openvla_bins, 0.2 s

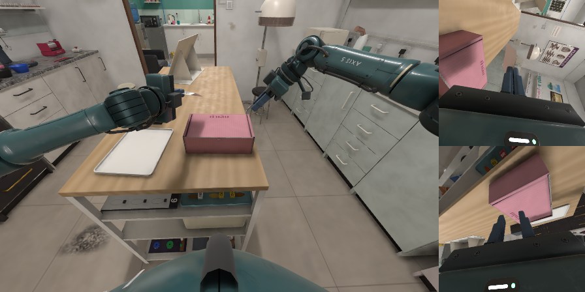R 132 -146 556, -54 49 68, -33 62 -71, 29. L -120 -161 475, 24 -44 87, 7 -88 -46, 0. Base. Head 0 41. Camera 1252, 0 -75 -66

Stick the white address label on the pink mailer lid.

127 127 129 128 128 128 68 161 134 119 129 118 118 1 128 128 128 128 128
